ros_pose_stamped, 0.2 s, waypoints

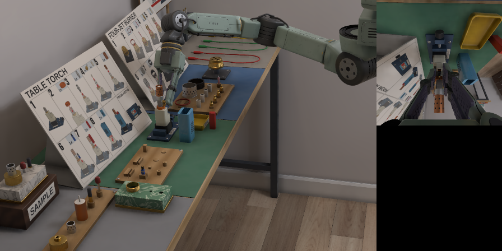R 774 252 101, -4 59 -81, -100 -7 0, 15. Base. Camera 14 1856 877, 35 -82 -44, -93 -37 -6
pose: {position: {x: 0.7735, y: 0.2525, z: 0.1013}, orientation: {x: -0.697, y: 0.647, z: 0.227, w: 0.210}}
gripper: {position: 0.0154}
base: {forward: 0.0000, left: 0.0000, turn_left: 0.000}

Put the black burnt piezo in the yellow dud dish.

pose: {position: {x: 0.7737, y: 0.2534, z: 0.0997}, orientation: {x: -0.697, y: 0.646, z: 0.228, w: 0.210}}
gripper: {position: 0.0000}
base: {forward: -0.0004, left: 0.0000, turn_left: 0.000}
